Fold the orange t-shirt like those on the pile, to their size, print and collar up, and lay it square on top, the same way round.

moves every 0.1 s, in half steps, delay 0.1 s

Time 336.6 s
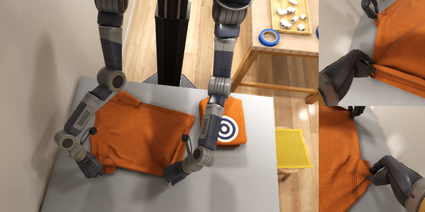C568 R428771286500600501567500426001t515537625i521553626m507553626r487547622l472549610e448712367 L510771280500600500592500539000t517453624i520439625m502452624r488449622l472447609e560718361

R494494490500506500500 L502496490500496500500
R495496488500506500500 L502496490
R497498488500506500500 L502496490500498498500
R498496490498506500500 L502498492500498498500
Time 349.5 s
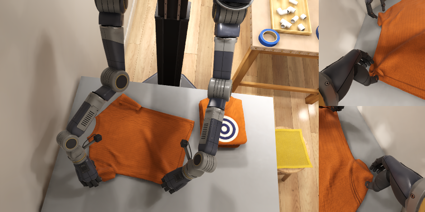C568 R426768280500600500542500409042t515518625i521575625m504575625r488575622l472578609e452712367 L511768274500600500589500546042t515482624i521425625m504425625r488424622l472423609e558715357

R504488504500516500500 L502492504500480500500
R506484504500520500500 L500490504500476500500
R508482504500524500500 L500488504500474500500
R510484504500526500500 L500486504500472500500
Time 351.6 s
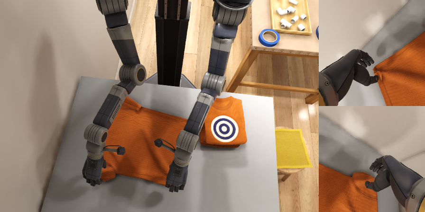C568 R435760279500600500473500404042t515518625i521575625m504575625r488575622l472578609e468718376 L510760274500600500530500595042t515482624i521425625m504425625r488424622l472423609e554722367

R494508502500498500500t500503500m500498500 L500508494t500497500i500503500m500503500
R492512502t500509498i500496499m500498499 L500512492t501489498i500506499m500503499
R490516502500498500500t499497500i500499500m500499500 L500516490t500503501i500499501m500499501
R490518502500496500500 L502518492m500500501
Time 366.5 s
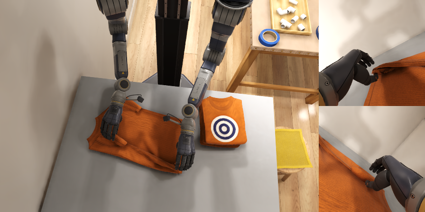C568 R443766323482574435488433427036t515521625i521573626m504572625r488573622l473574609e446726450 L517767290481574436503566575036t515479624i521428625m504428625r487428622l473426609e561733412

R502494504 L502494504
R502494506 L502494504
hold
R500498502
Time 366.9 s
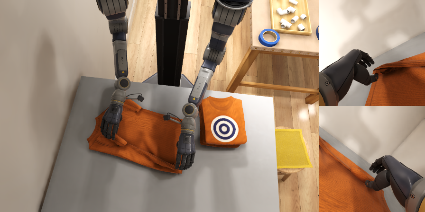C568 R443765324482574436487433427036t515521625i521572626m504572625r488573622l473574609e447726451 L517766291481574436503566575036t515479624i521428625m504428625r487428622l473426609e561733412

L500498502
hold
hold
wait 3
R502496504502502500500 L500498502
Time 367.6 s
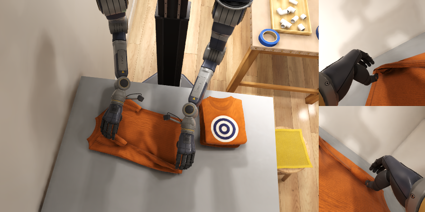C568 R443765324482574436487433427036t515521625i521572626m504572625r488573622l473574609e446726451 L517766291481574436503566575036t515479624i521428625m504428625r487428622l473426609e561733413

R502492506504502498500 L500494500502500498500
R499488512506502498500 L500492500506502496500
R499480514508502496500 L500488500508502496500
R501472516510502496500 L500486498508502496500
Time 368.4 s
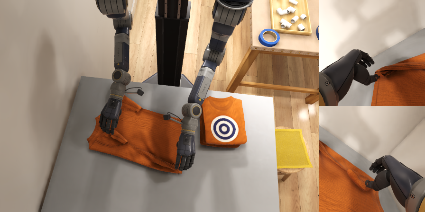C568 R444757330484583446481444419036t515521625i521572626m504572625r488573622l473574609e448723457 L516762290483582445508557582036t515479624i521428625m504428625r487427622l473426609e560733410

R504484542520504493500 L488492495516508493500
R504492542520506491500 L486496493518508493500
R506496544520506491500 L484500491518508491500
R506498546522506493500 L484504491518508491500
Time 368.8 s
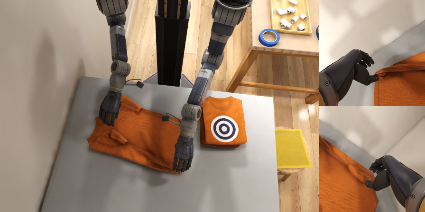C568 R445754339487591460475458413036t515521625i521572626m504572625r488573622l473574609e442720461 L513761289485589457516545588036t515479624i521428625m504428625r487427622l473426609e558733403

R504500546522506493500 L486506491518508491500
R504500548522504491500 L490508494518508493500
R506500552522504493500 L494510496516508493500
R506500552520504493500 L498512498516506493500
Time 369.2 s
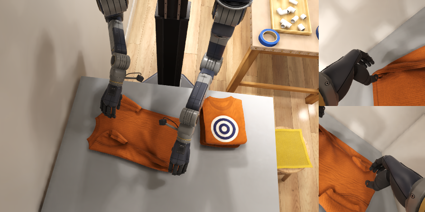C568 R446755351492597477470475408036t515521625i521572626m504572625r488573622l473574609e440717464 L511763287489595471524531592036t515479624i521428625m504428625r487427622l473426609e556732396

R506502552518506493500 L500512498516506493500
R504502550518506493500 L500514500514506493500
R504502546516504495500 L500514500512504495500
R504502538514502495500 L500512498510504494500
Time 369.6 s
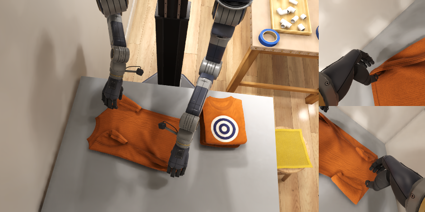C568 R447755362497600491465491407036t515521625i521572626m504572625r488573622l473574609e440713469 L510767287494598482530519594036t515479624i521428625m504428625r487427622l473426609e554731390

R503502530512502495500 L500508500510504494500
R501502524508502496500 L500506500508502496500
R503502516506502498500 L500504500504502498500
R502500510
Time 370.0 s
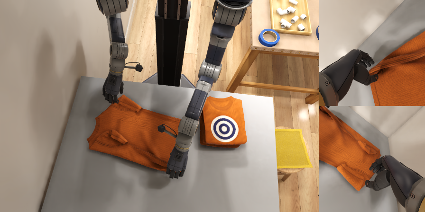C568 R447756369500600499464499407036t515521625i521572626m504572625r488573622l473574609e439711471 L510769287497599489533511594036t515479624i521428625m504428625r487427622l473426609e553730387

L502500502
L502500502500500500500
R502500500
hold
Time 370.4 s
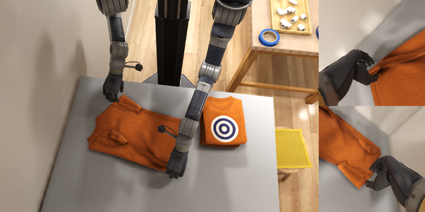C568 R447756369500600500463500407036t515521625i521572626m504572625r488573622l473574609e439711471 L510769287497599490533511594036t515479624i521428625m504428625r487427622l473426609e553730387

L500498502502500500500t500494500i500505500m500505500r500505500l500504500
L500500500506500498500
L502502500508500496500i500505500m500505500r500505500l500504500
L502504500508500496500t500496500i500506500m500505500r500505500l500505500
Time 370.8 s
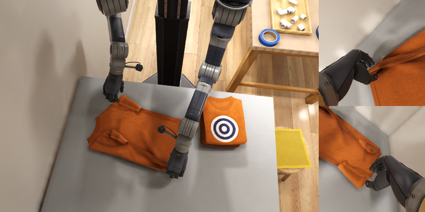C568 R448756369500600500463500407036t515521625i521572626m504572625r488573622l473574609e439711470 L510769287498600493533507594027t515474624i521432626m504432625r487432622l473429609e553730385

L502502500506500498500t500496500i500505500m500505500r500505500l500505500
L500500502t500496500i500506500m500505500r500505500l500505500
Lt500496500i500506500m500505500r500505500l500505500
Lt500496500i500506500m500505500r500505500l500505500
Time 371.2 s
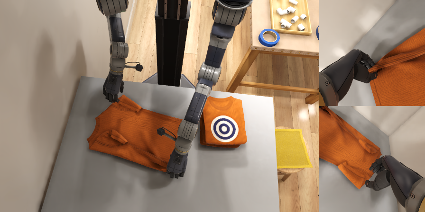C568 R448756369500600500463500407036t515521625i521572626m504572625r488573622l473574609e439711471 L511770287499600496533504594016t515469624i521438626m504438626r487438622l473435609e552729383

Lt500496500i500506500m500506500r500506500l500505500
Lt500496500i500506500m500506500r500506500l500506500
Lt500496500i500506500m500506500r500506500l500506500
Lt500495500i500507499m500506500r500506500l500506500
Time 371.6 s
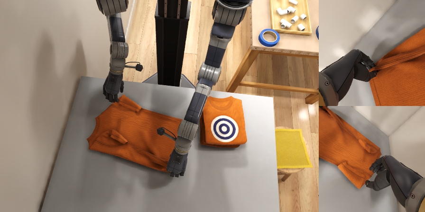C568 R448756369500600500463500407036t515521625i521572626m504572625r488573622l473574609e439711471 L511770287499600496533504594005t515465625i521445626m504445626r487445622l472442609e552729383

Lt500495500i500507498m500506499r500506500l500506500
Lt500493499m500507499r500506500l500506500
Lt500490497i500507498m500504498
Lt503472488i498516493m501508495
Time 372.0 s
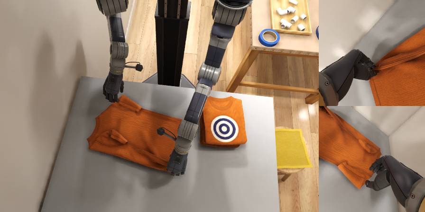C568 R448756369500600500463500407036t515521625i521572626m504572625r488573622l473574609e439711471 L511770287499600496533504594001t515465626i521449626m504450627r487452622l472450610e552729383

Lt505457477i497524488m501512493
Lt506453472i495527486m501514492
Li494525487
Li495527486
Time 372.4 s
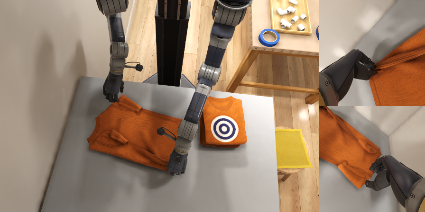C568 R448756369500600500463500407036t515521625i521572626m504572625r488573622l473574609e439711471 L511770287499600496533504594000t514462625i522450626m505449626r487453622l472451610e552729383

Li496527485m500515492
hold
Lt508454472m501516492
Li496528485
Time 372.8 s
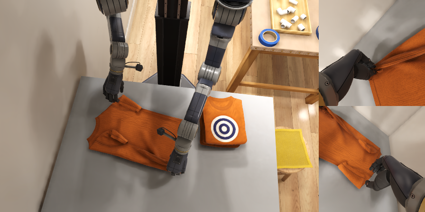C568 R448756369500600500463500407036t515521625i521572626m504572625r488573622l473574609e439711471 L511770287499600496533504594000t514461625i522449626m502450626r487453622l472451610e552729383

L502498502
L502498502498498500500
L502496504494498502500t508454472
L502492508490498504500
L504490510486496503500
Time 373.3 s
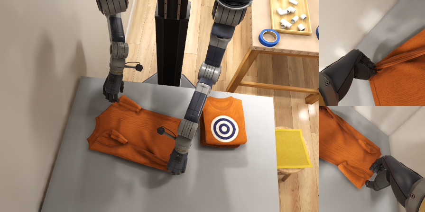C568 R448756369500600500463500407036t515521625i521572626m504572625r488573622l473574609e439711471 L511769287498600492532508594000t514461625i522449626m502450626r487453622l472451610e553730386

L505490512484494503500
L505490516484494503500
L505492516482492505500
L505494516480492505500
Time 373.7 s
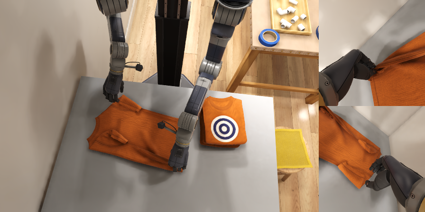C568 R448756369500600500463500407036t515521625i521572626m504572625r488573622l473574609e439711471 L512767290496598479527521594000t514461625i522449626m502450626r487453622l472451610e555732394

L505496518478492505500
L505500518478492505500
L505502518478492505500
L505502518478492505500
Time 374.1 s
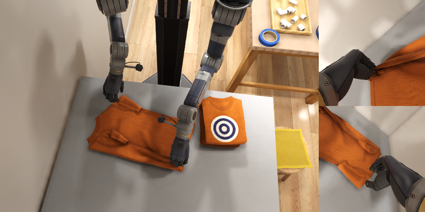C568 R448756369500600500463500407036t515521625i521572626m504572625r488573622l473574609e439712470 L513767293494593463520538590000t514461625i522449626m502450627r487453622l472451610e558733404

L507504518478492505500
L505504518480494505500
L505506516482494503500
L505506514484494503500
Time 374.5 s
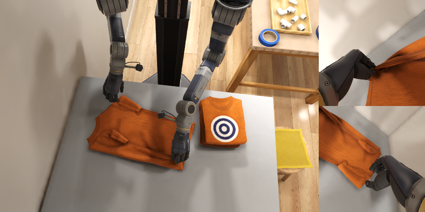C568 R448756369500600500463500407036t515521625i521572626m504572625r488573622l473574609e439712470 L514768296493586449514552584000t513461624i522449626m502449627r487453622l472451610e561733411

L503506512488496503500
L502504508490498504500
L502502506492498502500
hold
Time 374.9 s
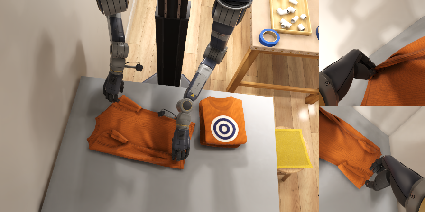C568 R448756369500600500463500407036t515521625i521572626m504572625r488573622l473574609e439712470 L514769297493581442511559580000t513461624i522449626m502449627r487453622l472451610e563733414

hold
hold
hold
hold
L502500500
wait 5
L500496500
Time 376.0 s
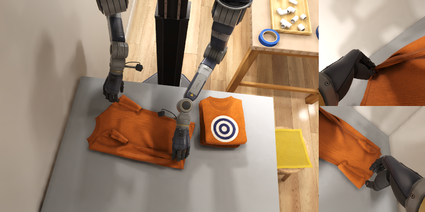C568 R448756369500600500463500407036t515521625i521572626m504572625r488573622l473574609e439712470 L514769297493581442511559580000t513461624i522449626m502449627r487453622l472451610e563733414

L500494498
L500492496498498502500
L500490494
L498488494
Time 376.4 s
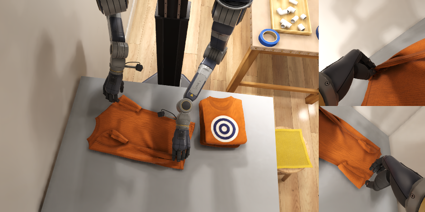C568 R448756369500600500463500407036t515521625i521572626m504572625r488573622l473574609e439712470 L514768296493580441510559580000t513461624i522449626m502449627r487453622l472451610e562733413

L498486492498500500500
L498486490
L499486488498500500500
L497486486
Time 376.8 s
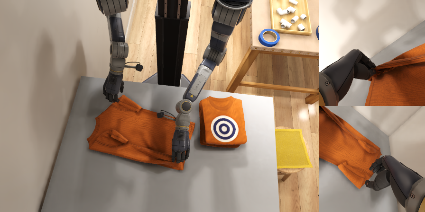C568 R448756369500600500463500407036t515521625i521572626m504572625r488573622l473574609e439712470 L513765294493580440510560579000t513461624i522449626m502449627r487453622l472451610e561733411

L497492484498500500500
L497496484496500500500
L495498480
L493498478498500502500
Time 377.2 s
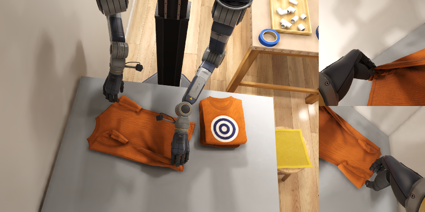C568 R448756369500600500463500407036t515521625i521572626m504572625r488573622l473574609e439712470 L512764289493579439510562578000t513461624i522449626m502449627r487453622l472451610e560733408

L493500476498500502500
L493502474496500500500
L495502476
L495502480498500500500
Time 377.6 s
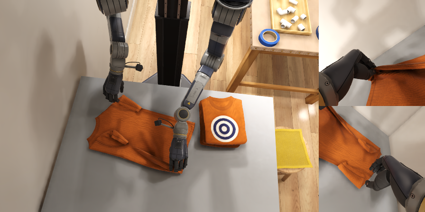C568 R448756369500600500463500407036t515521625i521572626m504572625r488573622l473574609e439712470 L510764283493578437510563577000t513461624i522449626m502449627r487453622l472451610e558733402

L497502486496500502500
L498506494
L502508504
L503512516498500500500
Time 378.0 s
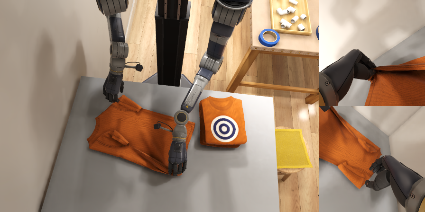C568 R448756369500600500463500407036t515521625i521572626m504572625r488573622l473574609e439712470 L510766281492577436509564576000t513461624i522449626m502449627r487453622l472451610e557733401

L505512520496500500500
L505510520
L505510518498500500500
L505508514
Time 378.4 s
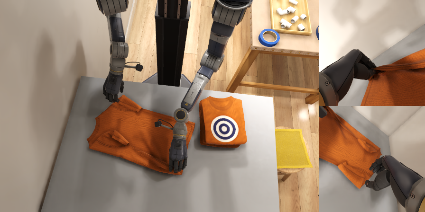C568 R448756369500600500463500407036t515521625i521572626m504572625r488573622l473574609e439712470 L511768285492575435510566575000t513461624i522449626m502449627r487453622l472451610e558733404

L505508512498500500500
L503508512
L504506510
L504502508498500502500
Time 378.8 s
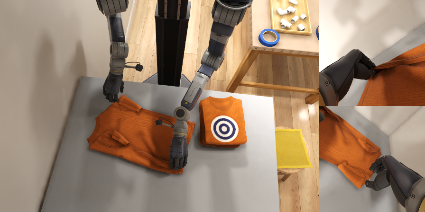C568 R448756369500600500463500407036t515521625i521572626m504572625r488573622l473574609e439712470 L512770287492575434510566574000t513461624i522449626m502449627r487453622l472451610e559733406

hold
L502502504500500500500
hold
hold
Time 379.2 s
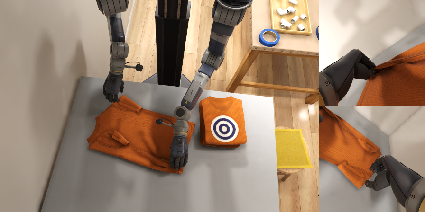C568 R448756369500600500463500407036t515521625i521572626m504572625r488573622l473574609e439712470 L512771288492574434509567574000t513461624i522449626m502449627r487453622l472451610e559733406

L500498502
hold
Lt508455473r500499500
L502496502t506468484i498517492m503507495r500493500l499494501
L502494504t503495497i499496499m501491499r499484501l498485501
L502494506t502516500i500482500m501484499r500477500l500478500
L502494506t502520500i501480499m501482498l501484499
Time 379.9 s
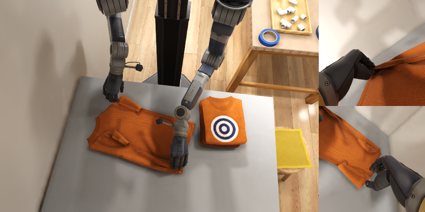C568 R448756369500600500463500407036t515521625i521572626m504572625r488573622l473574609e439712470 L512770289492574434509567574001t513460624i520445626m503443626r487442623l471441611e560733407

L502494506t501520501i501482499m501485499r501489499
L502492504t500508500i500493499m501493499l501495499
L502492504t500501500i500499500m500499500
L502494506
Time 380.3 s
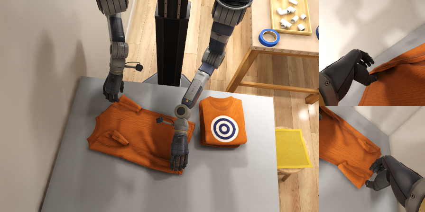C568 R448756369500600500463500407036t515521625i521572626m504572625r488573622l473574609e439712470 L512769289492574434509567574038t515480624i521427625m504427625r487428622l472427609e560733408

L502494506
L502494506
L502494506
L504494506
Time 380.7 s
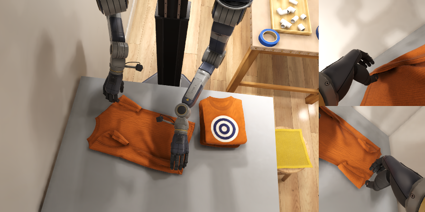C568 R448756369500600500463500407036t515521625i521572626m504572625r488573622l473574609e439712470 L512768290492574434509567574036t515479624i521428625m504428625r488427622l472426609e560733409

L504492504
L502492504
hold
hold
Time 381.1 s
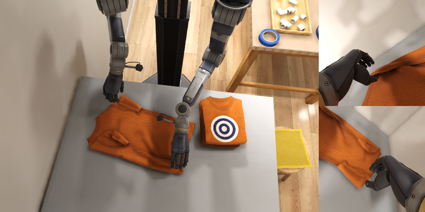C568 R448756369500600500463500407036t515521625i521572626m504572625r488573622l473574609e439712470 L513766291492574434509567574036t515479624i521428625m504428625r488427622l472426609e561733410

hold
L502498502
R500500502 L502494504502500500500
R502502502500502500500 L504488508506500498500
L503482512508502498500
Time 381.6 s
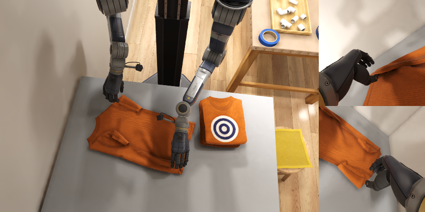C568 R448756369500600500463500407036t515521625i521572626m504572625r488573622l473574609e440712470 L513765292492576435510565575036t515479624i521428625m504428625r488427622l472426609e561733411

R502502502500502500500 L505476516508502498500
R502502502500502500500 L505472520510502498500
R502504502500504500500 L505472524512504497500
R504504502500504500500 L507474528514504497500
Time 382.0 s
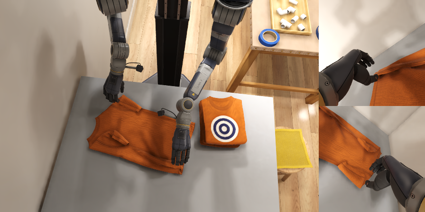C568 R448757369500600500461500408036t515521625i521572626m504572625r488573622l473574609e440712470 L514760296492581442512559580036t515479624i521428625m504428625r488427622l472426609e562733414

R504504504500504500500 L508482534516504497500
R504506504500504500500 L510494540518504497500
R504506502500504500500 L512498543518504497500
R502506502500504500500 L514498545518504495500
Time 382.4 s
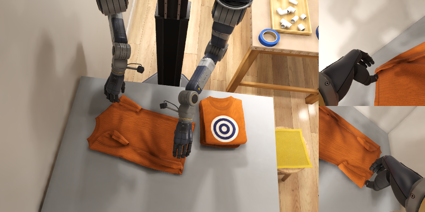C568 R449758370500600500458500409036t515521625i521572626m504572625r488573622l473574609e441712470 L516758305493588453516547587036t515479624i521428625m504428625r488427622l472426609e564732419

R502508502500504500500 L516498547518504495500
R504506502500504500500 L518498549520504497500
R504504502500506500500 L518498549520504497500
R502506504500506500500 L518498549520504495500
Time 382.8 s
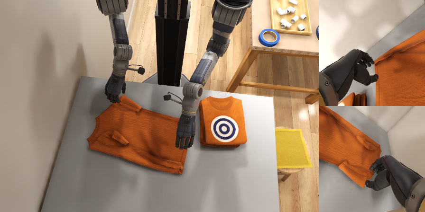C568 R449760370500600501455501411036t515521625i521572626m504572625r488573622l473574609e442713470 L520758316494594467520534592036t515479624i521428625m504428625r488427622l472426609e567731424

R502508504500504500500 L518500549520504495500
R504508502500504500500 L516498547518504497500
R504506502500504500500 L516498545518504497500
R502506502500504500500 L514500545518504497500e514494511
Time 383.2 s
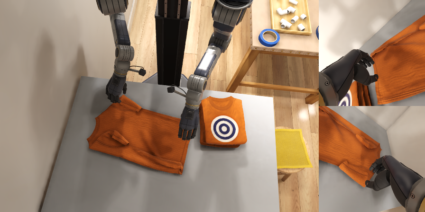C568 R450762370500600501452501412036t515521625i521572626m504572625r488573622l473574609e443713470 L524758327496598481524519595036t515479624i521428625m504428625r488427622l472426609e569729429

R502506502500504500500 L512506539516504497500
R502504502 L510514534516504497500
R502504502500504500500 L509518530514502497500
R502504502e496502498 L507516524512502497500
